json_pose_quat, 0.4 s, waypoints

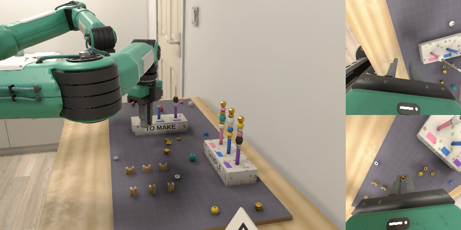R 592 -10 104, 0 -1 -100, 69 72 -1, 14. L 485 163 127, 4 6 -100, 91 -42 1, 32. Base. Camera 497 -869 450, 19 92 -35, 98 -20 0
{"right": {"position": [0.592, -0.010, 0.104], "rotation": [0.001, -0.372, -0.928, 0.004], "gripper": 0.014}, "left": {"position": [0.485, 0.163, 0.127], "rotation": [0.017, -0.843, -0.537, -0.032], "gripper": 0.032}, "base": [0.000, 0.000, 0.000]}

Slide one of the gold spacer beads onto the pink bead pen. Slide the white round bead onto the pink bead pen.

{"right": {"position": [0.592, 0.066, 0.158], "rotation": [0.002, -0.225, -0.974, 0.002], "gripper": 0.010}, "left": {"position": [0.452, 0.216, 0.117], "rotation": [0.007, -0.804, -0.595, -0.010]}}
